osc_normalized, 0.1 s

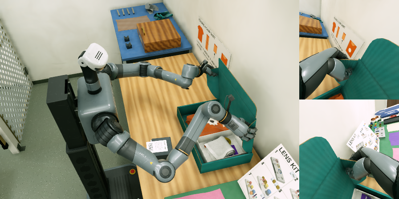R 728 -311 301, 80 19 -57, 14 -98 -13, 1, tips 18 45 120, 25 60 124, 6 65 124, -15 70 121. L 738 104 303, 79 -27 -56, -26 -96 11, 3, tips 18 -46 119, 25 -61 123, 6 -69 124, -15 -78 121. Base. Camera 150 -935 1214, 12 71 -69, 97 -23 -6

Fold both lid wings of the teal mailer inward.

[0.000, 0.000, 0.000, 0.000, 0.000, 0.000, 0.92, -0.001, -0.013, 0.004, 0.000, 0.010, 0.003, 0.000, 0.000, 0.000, 0.000, 0.000, 0.000, -0.001, 0.020, -0.005, 0.036, -0.020, -0.082, 0.93, -0.001, 0.011, 0.001, 0.001, -0.007, -0.001, 0.000, -0.009, -0.001, -0.001, -0.008, 0.001, 0.000, 0.000, 0.000]
